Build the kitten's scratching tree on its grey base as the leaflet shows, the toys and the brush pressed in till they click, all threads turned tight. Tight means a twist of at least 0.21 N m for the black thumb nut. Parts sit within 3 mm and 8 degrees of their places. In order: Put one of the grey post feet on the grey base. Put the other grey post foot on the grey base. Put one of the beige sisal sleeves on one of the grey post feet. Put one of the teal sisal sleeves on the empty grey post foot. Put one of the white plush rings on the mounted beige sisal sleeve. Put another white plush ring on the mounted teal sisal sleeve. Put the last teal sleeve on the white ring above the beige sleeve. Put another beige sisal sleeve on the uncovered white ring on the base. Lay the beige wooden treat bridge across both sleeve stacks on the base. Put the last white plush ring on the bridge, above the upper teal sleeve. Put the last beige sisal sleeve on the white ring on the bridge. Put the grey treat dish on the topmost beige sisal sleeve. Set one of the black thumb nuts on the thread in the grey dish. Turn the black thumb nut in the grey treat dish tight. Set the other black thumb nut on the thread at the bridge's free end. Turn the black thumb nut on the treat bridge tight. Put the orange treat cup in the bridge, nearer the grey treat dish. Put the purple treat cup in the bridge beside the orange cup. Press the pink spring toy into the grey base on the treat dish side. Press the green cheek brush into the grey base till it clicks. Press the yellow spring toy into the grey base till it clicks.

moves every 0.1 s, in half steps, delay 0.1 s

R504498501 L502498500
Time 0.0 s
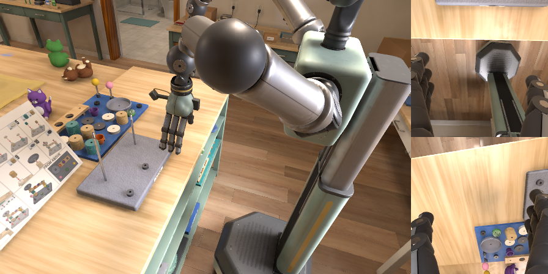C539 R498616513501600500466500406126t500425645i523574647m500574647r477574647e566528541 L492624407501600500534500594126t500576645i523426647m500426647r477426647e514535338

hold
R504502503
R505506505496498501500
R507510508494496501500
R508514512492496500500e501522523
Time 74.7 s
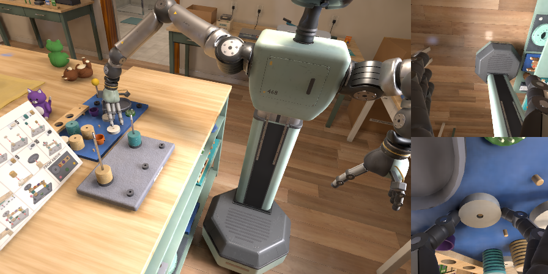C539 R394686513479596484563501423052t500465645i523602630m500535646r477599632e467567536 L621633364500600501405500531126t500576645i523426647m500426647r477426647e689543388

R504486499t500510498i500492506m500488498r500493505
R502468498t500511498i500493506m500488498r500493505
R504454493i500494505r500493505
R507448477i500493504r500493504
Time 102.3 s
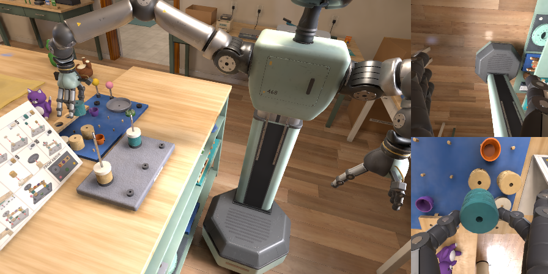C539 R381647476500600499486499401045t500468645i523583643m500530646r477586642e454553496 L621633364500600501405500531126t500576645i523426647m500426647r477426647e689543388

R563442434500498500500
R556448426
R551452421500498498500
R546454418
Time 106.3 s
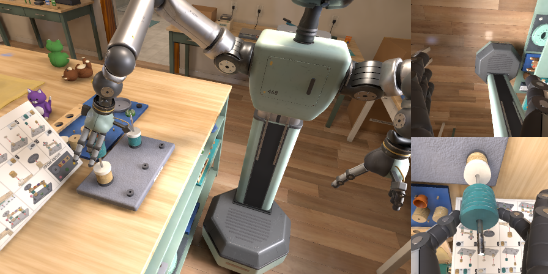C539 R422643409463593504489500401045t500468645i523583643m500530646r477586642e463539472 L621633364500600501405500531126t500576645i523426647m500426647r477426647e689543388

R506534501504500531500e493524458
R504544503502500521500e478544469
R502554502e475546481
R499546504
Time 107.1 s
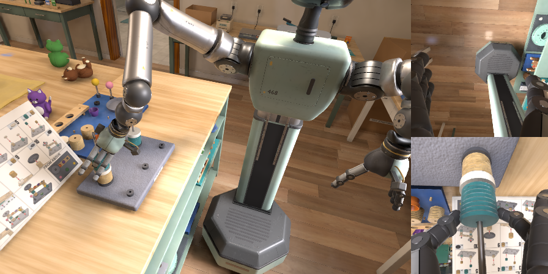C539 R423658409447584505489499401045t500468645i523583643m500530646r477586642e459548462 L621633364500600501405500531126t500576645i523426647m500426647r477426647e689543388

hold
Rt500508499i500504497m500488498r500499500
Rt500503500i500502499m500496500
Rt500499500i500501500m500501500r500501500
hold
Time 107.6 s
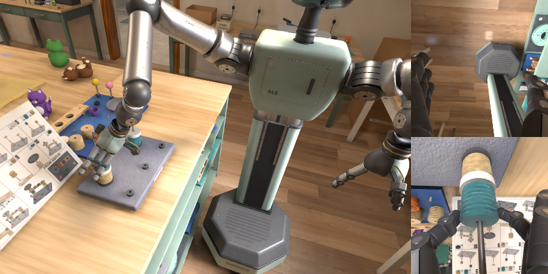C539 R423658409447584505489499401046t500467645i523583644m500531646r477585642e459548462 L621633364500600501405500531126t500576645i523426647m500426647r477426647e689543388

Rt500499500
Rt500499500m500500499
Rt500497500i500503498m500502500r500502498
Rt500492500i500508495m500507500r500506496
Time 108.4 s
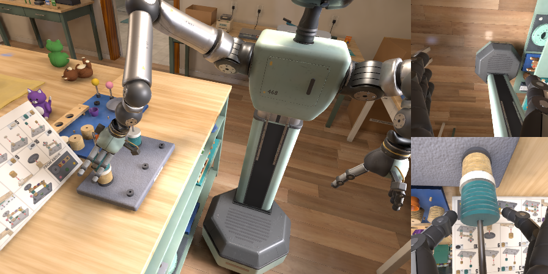C539 R422658409447584505489499401062t500459645i523596635m500539646r477595636e459548462 L621633364500600501405500531126t500576645i523426647m500426647r477426647e689543388

hold
Ri500503497r500504497
Ri500503497r500504496
Rr500504496
Ri500504496
R502496500r500502498
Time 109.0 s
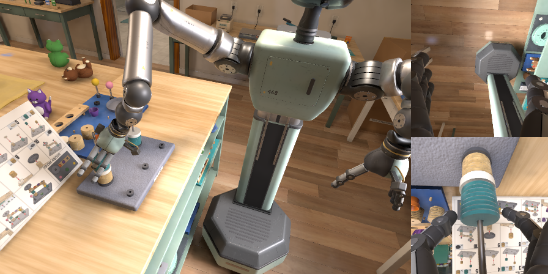C539 R422658409447584505489499401062t500459645i523600632m500539646r477598633e459548462 L621633364500600501405500531126t500576645i523426647m500426647r477426647e689543388

R502494500i500503497
R506482501
R505468503r500502498
R493450503500498498500i500503498
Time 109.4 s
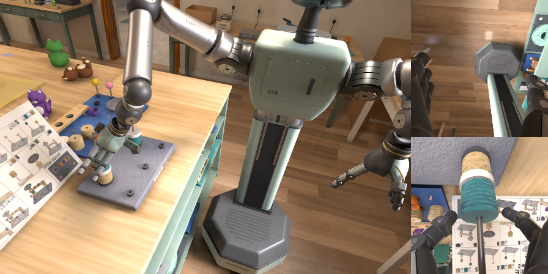C539 R423655409447584505489499401062t500459645i523599632m500539646r477597634e459548462 L621633364500600501405500531126t500576645i523426647m500426647r477426647e689543388

R474436505501496496500
R453426511500492492500i500504497
R437426519499488487500i500502498r500505496
R428438532499482484500
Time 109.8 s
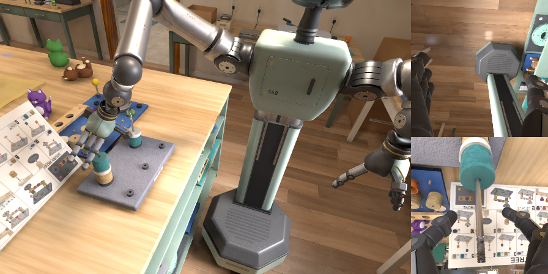C539 R416641410450587503494500400062t500459645i523603629m500539646r477595636e459544471 L621633364500600501405500531126t500576645i523426647m500426647r477426647e689543388

R425454548500480482500
R433484568502478480500i500502498r500504496
R444510582503476478500r500503497
R457528587503476478500r500503497
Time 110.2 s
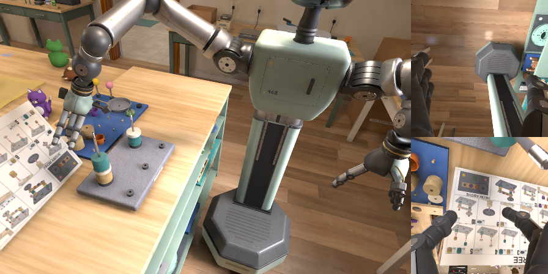C539 R401635422464593496509500400062t500459645i523600631m500539646r477599632e457547488 L621633364500600501405500531126t500576645i523426647m500426647r477426647e689543388

R465538589505474478500
R469542588506474479500
R472544586508476479500e494516507
R474548586508478479500
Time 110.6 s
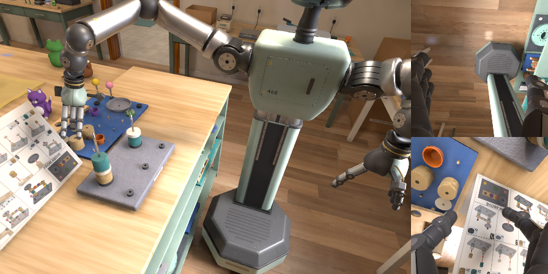C539 R393644441482598494528499404062t500459645i523601631m500539646r477599632e454555499 L621632364500600501405500531126t500576645i523426647m500426647r477426647e689543388

R476550587508478481500
R478550585508480483500
R478552587507484487500r500504496
R478554583506490491500
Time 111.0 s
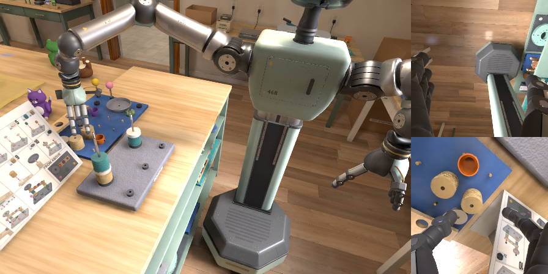C539 R387655459497600498543499410062t500459645i523601631m500539646r477599632e452559499 L621633364500600501405500531126t500576645i523426647m500426647r477426647e689543388

R482556578503494496500
R487550563
R493540543
R499522522502500500500
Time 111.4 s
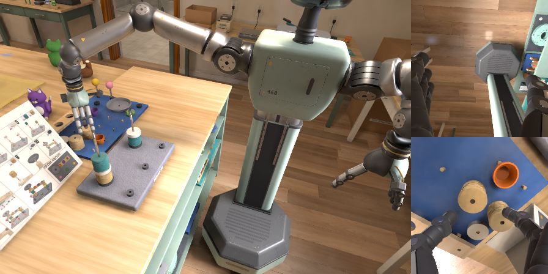C539 R383667474500600499546499411062t500459645i523601631m500539646r477599632e450566501 L621632364500600501405500531126t500576645i523426647m500426647r477426647e689543388

hold
R504498501
hold
R502502502
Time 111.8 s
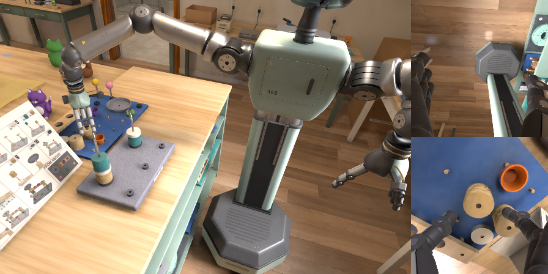C539 R383669476500600500546500411062t500459645i523601631m500539646r477599632e450568501 L621633364500600501405500531126t500576645i523426647m500426647r477426647e689543388

R502522502
R502544502
R502546500
R500532500
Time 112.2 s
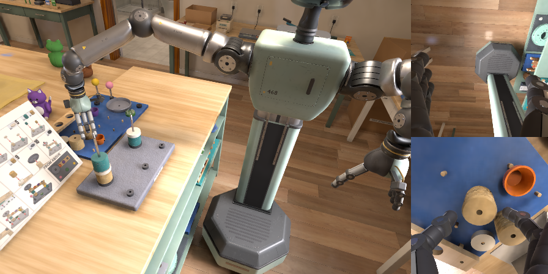C539 R383675476500600500546500411062t500459645i523601631m500539646r477599632e449571500 L621633364500600501405500531126t500576645i523426647m500426647r477426647e689543388

R502514500
hold
hold
hold
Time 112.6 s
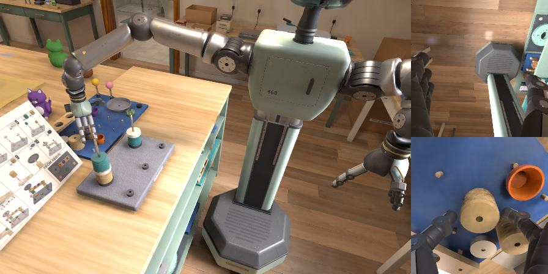C539 R383679476500600500546500411062t500459645i523601631m500539646r477599632e448574500 L621633364500600501405500531126t500576645i523426647m500426647r477426647e689543388

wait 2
R504498503t500503500i500502498m500497500r500503497
Rt500505500m500495500
hold
Rt500505500m500495500
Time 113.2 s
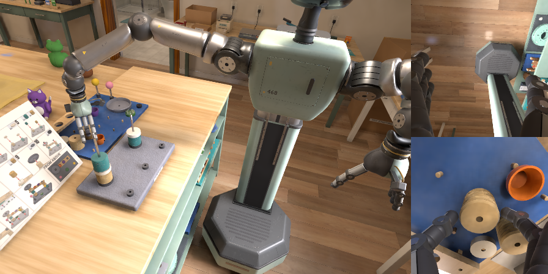C539 R383679476500600500546500411057t500462645i523600631m500536646r477599633e448574500 L621633364500600501405500531126t500576645i523426647m500426647r477426647e689543388

Rt500505500m500495500
Rt500505500m500495500
Rt500502500m500497500
Rt500505499i500501499m500491499r500502498
Rt500509498i500497502m500485497r500499501
Rt500511498i500494505m500483496r500496503
R504488501t500512498i500493505m500482496r500495504
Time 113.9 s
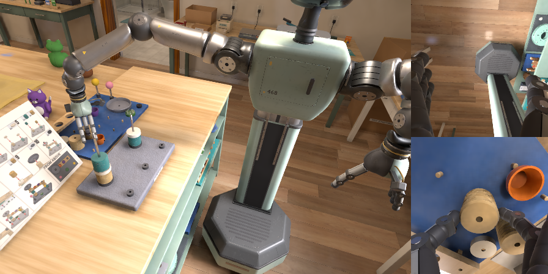C539 R383679476500600500546500411049t500466645i523597634m500532647r477597634e448574500 L621633364500600501405500531126t500576645i523426647m500426647r477426647e689543388

R504472501t500512498i500495503r500494504
R508456502i500496502r500494504
R514446501500502500500i500494504
R529434498500508500500i500493504r500494503
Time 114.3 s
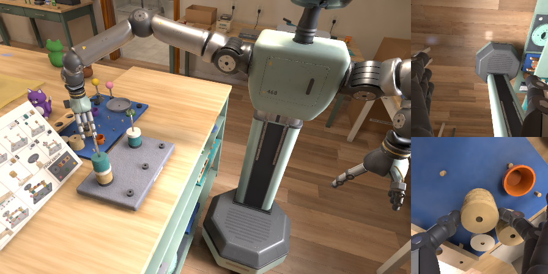C539 R383673476500600500546500411047t500466645i523590639m500531646r477590639e449571501 L621633364500600501405500531126t500576645i523426647m500426647r477426647e689543388

R550422496500512500500e528436534
R565418493500516500500i500496502r500494503
R575418493500520500500i500496502r500494503
R578424490500522498500i500496502r500494503
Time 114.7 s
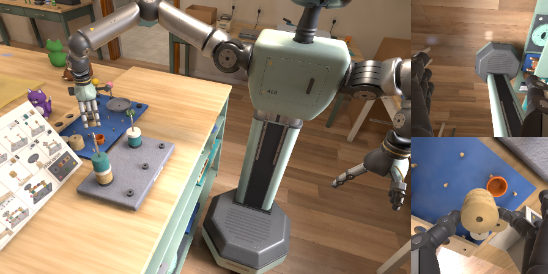C539 R394657474499600500537500407047t500466645i523583643m500531646r477584642e455558508 L621633364500600501405500531126t500576645i523426647m500426647r477426647e689543388

R579426486500524498500
R579432484500524498500
R584432481500524498500i500498501r500498501
R584438479498522498500e541456521
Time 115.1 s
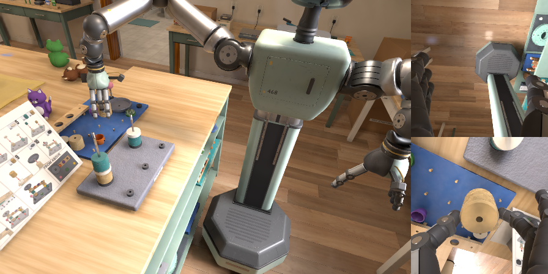C539 R411642471499600500519501402047t500466645i523580644m500531646r477579645e464548518 L621633364500600501405500531126t500576645i523426647m500426647r477426647e689543388

R587444475498518500500e544450513
R581460476500514498500
R566484479500508498500
R537502487
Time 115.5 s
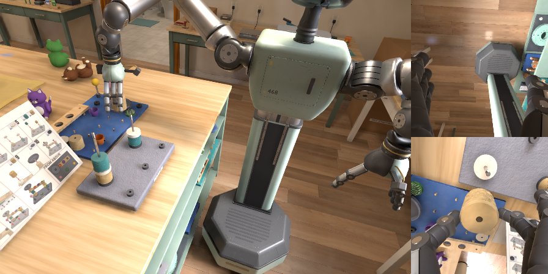C539 R428632466499600500507500400047t500466645i523579645m500531646r477578645e472540522 L621633364500600501405500531126t500576645i523426647m500426647r477426647e689543388

R515504497
hold
hold
hold
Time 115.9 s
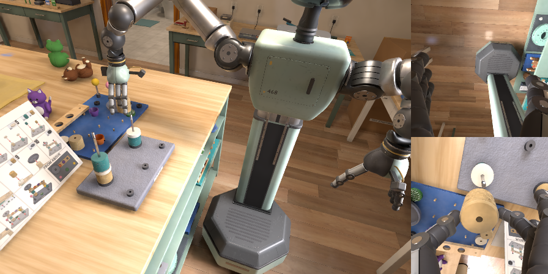C539 R431633464500600500507500400047t500466645i523579645m500531646r477578645e473540524 L621633364500600501405500531126t500576645i523426647m500426647r477426647e689543388

R520500494
R535504489
R535510491
R526514495498502500500
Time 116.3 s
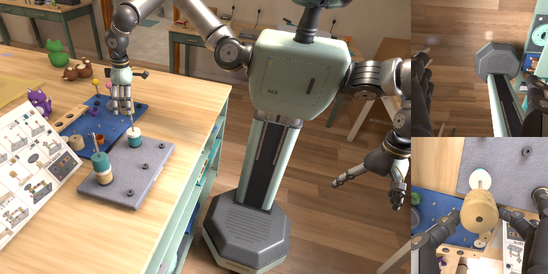C539 R435634463500600500507500400047t500466645i523579645m500531646r477578645e473541524 L621633364500600501405500531126t500576645i523426647m500426647r477426647e689543388

R513514499
R504510501
R502508502
R502508500
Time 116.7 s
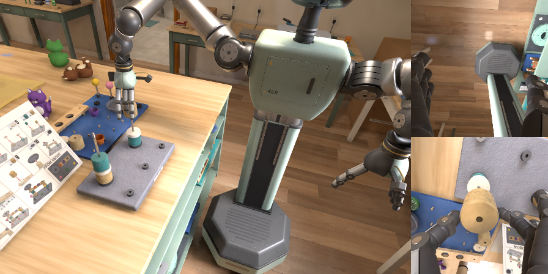C539 R437637462500600499506499400047t500466645i523579645m500531646r477578645e472542525 L621633364500600501405500531126t500576645i523426647m500426647r477426647e689543388

hold
R504500503
hold
R502498500
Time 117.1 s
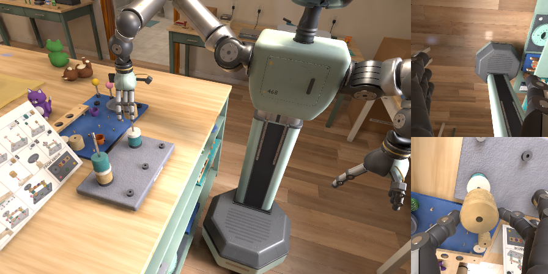C539 R437638462500600499506499400047t500466645i523579645m500531646r477578645e472543525 L621633364500600501405500531126t500576645i523426647m500426647r477426647e689543388

R502502500
R502524502
R502548502
R502570502
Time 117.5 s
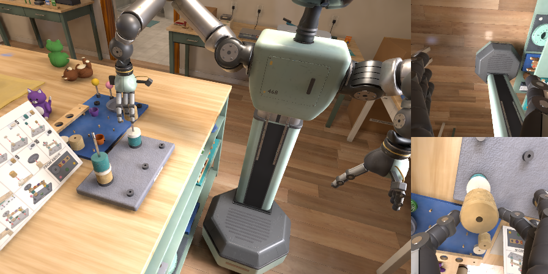C539 R437642462500600499506499400047t500466645i523579645m500531646r477578645e471544525 L621633364500600501405500531126t500576645i523426647m500426647r477426647e689543388

R502578500
R502560502
R502538502
R504516503500498502500
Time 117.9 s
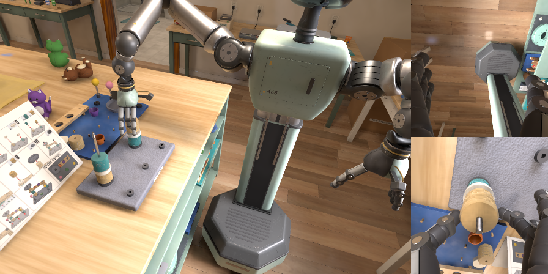C539 R437656462501600499506499400047t500466645i523579645m500531646r477578645e466550523 L621633364500600501405500531126t500576645i523426647m500426647r477426647e689543388

hold
hold
R502500500
Ri500499500m500487497
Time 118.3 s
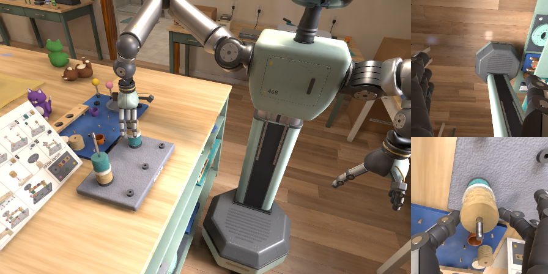C539 R437657462500600499507499400047t500467645i523579645m500531646r477578645e465551523 L621633364500600501405500531126t500576645i523426647m500426647r477426647e689543388

Rt500504501m500492500r500499500
Rt500486505i500498501m500505503r500498501
Rt500469503i500497501m500525503r500497501
Rt500461499i500497501m500540500r500497501
R502498502t500469496m500535497
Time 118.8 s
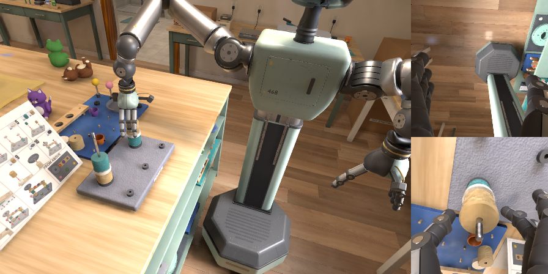C539 R437658462500600500507500400077t500450649i523576646m500545650r477576646e465551523 L621633364500600501405500531126t500576645i523426647m500426647r477426647e689543388

Rt500483496
Rt500492497m500508497
Rt500495498m500504499
R502496500t500501499i500498500m500499500r500498500
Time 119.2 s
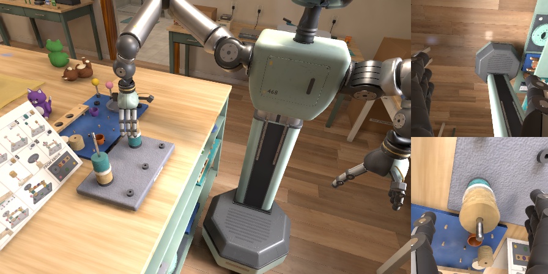C539 R437658462500600499507499400126t500427646i523574646m500572647r477574646e465551523 L621633364500600501405500531126t500576645i523426647m500426647r477426647e689543388

R506484501t500506499i500494500m500494500r500494500
R505468503t500510500i500491500m500490500r500491500
R487454505t500511500i500490500m500489500r500490500
R463452511t500509500i500490500m500490500r500490500
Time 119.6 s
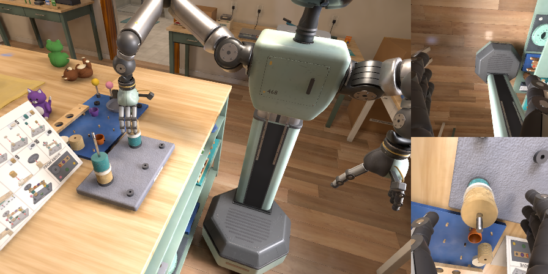C539 R437653463500600499507499400114t500434645i523567647m500565647r477566647e466550524 L621633364500600501405500531126t500576645i523426647m500426647r477426647e689543388

R434460523t500507500i500490500m500490500r500490500
R417470536t500505500i500489500m500489500r500489500
R410478549t500505500i500488500m500489500r500489500
R415486556t500506500i500488500m500489500r500488500
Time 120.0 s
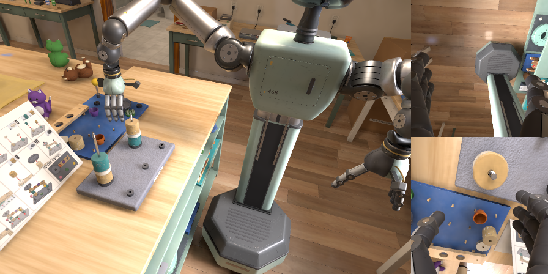C539 R422645468500600499507499400093t500442646i523554647m500553647r477554647e467547523 L621633364500600501405500531126t500576645i523426647m500426647r477426647e689543388

R416490560t500507499i500488500m500489500r500488500
R418490560t500508499i500495500m500495500r500495500
R419492565t500509500i500495500m500496500r500495500
R421492565t500509500m500498500e481504465
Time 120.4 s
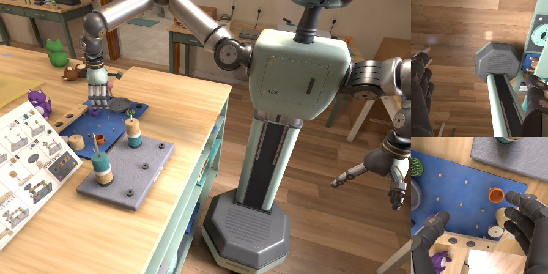C539 R404643481500600499507499400076t500449645i523543647m500543647r477543647e465547519 L621633364500600501405500531126t500576645i523426647m500426647r477426647e689543388

R421492565t500499500i500498500r500498500
R419492565t500503500i500496500m500496500r500496500
R421494565502502502500t500500499i500499500m500499500r500499500
R423496564t500504500
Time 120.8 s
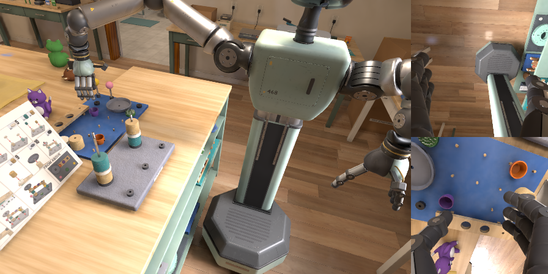C539 R386642495501600499507499400069t500453645i523540647m500540647r477540647e460549511 L621633364500600501405500531126t500576645i523426647m500426647r477426647e689543388

R436496552t500501500
R451496539t500505500i500498500m500498500r500498500
R473496523t500501500i500501500m500501500r500501500
Rt500503500
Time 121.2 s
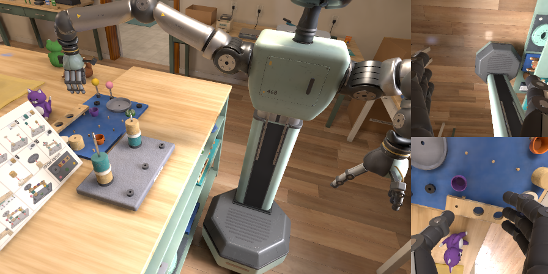C539 R373642505500600500506500400066t500456645i523539647m500539647r477539647e453558500 L621633364500600501405500531126t500576645i523426647m500426647r477426647e689543388

hold
hold
R504498501
hold
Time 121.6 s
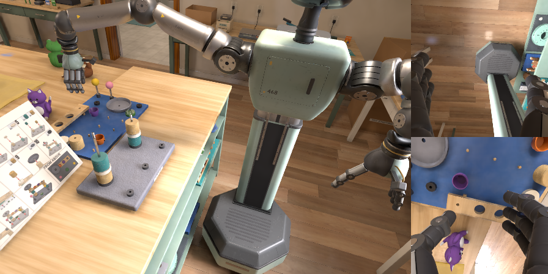C539 R372642505500600500506500400065t500458645i523540647m500540647r477540647e452559499 L621633364500600501405500531126t500576645i523426647m500426647r477426647e689543388

B504500500
B514500500
B528499499
B540499497
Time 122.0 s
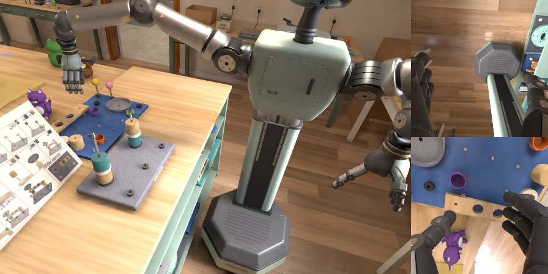C539 R372642503499600499506499400065t500458645i523540647m500540647r477540647e452559497 L620632362500600500405500531126t500576645i523426647m500426647r477426647e688543386

B546499497
B546499497
B540499498
B531500498
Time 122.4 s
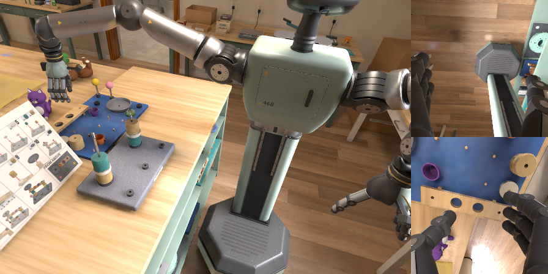C539 R364642484500600501505501400065t500458645i523540647m500540647r477540647e445559481 L612633341501600501405500532126t500576645i523426647m500426647r477426647e681543368

B516500499
hold
hold
hold
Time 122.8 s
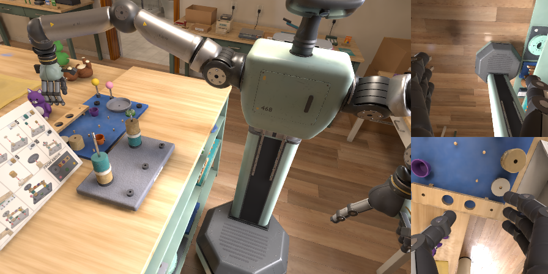C539 R363642480500600500505500400065t500458645i523540647m500540647r477540647e443559474 L610633337500600501405500532126t500576645i523426647m500426647r477426647e679543360

hold
hold
hold
hold
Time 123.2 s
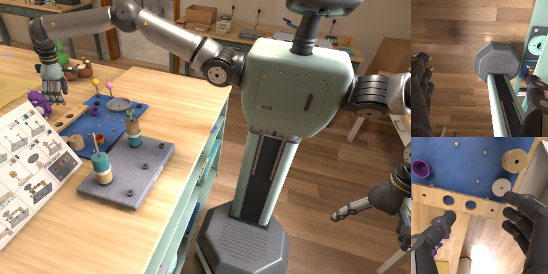C539 R363642480500600500505500400065t500458645i523540647m500540647r477540647e443559474 L610633336500600501405500532126t500576645i523426647m500426647r477426647e678543360

hold
hold
hold
R502504498 L502506498
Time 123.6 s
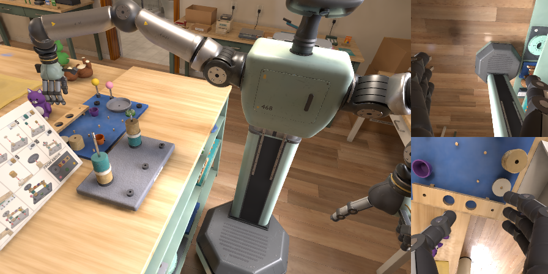C539 R363642480500600500505500400065t500458645i523540647m500540647r477540647e443559474 L610632337500600501405500532126t500576645i523426647m500426647r477426647e678543360

R502516500e498520498 L502518500e496518497
R504532501e498536498 L502534502e498534500
R504544503e498546500 L504546503e498544498
R504546503e498544500 L504546501e497544495
